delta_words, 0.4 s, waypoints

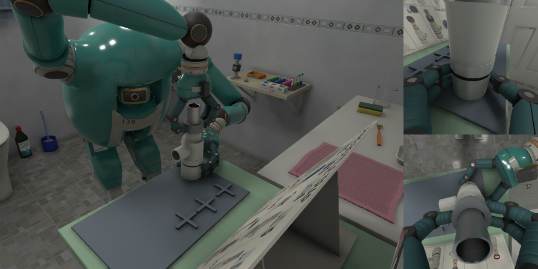R -8 307 607, 1 100 4, 76 -3 65, 45, tips 0 -32 129, 12 30 131, -12 30 131. L -7 422 612, -33 20 -92, -94 -1 33, 50, tips 0 34 145, 12 -33 146, -12 -34 146. Camera 1254, 2 47 88, 100 -4 0

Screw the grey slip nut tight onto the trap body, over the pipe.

R up 1 near 1 ccw 33 tipright 1 open 8t500496502i500504504m500505504 L right 0 tipaway 0 close 15t500465487i500528491m500529491
